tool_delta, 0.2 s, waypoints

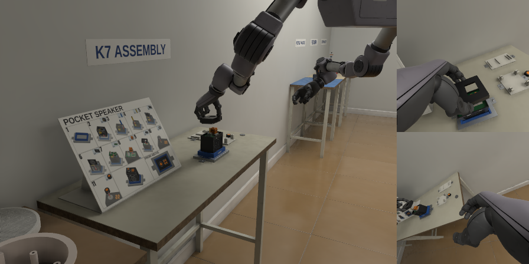R 520 298 1672, -43 41 -80, -66 46 59, 43, tips 15 18 124, 23 76 126, 5 76 125, -11 40 66, -27 37 59. L 54 322 1364, 21 94 26, 90 -9 -43, 53, tips 14 -12 124, 24 -81 126, 5 -81 125, -12 -42 56, -28 -39 51. Base. Camera 491, 0 27 96, 100 0 0

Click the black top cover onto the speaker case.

R500500500500500500501t500500500i500500500m500500500r500500500l500500500 L498504506498500505486t504459489i498522496m500522494r500501500l500500500 B500500500
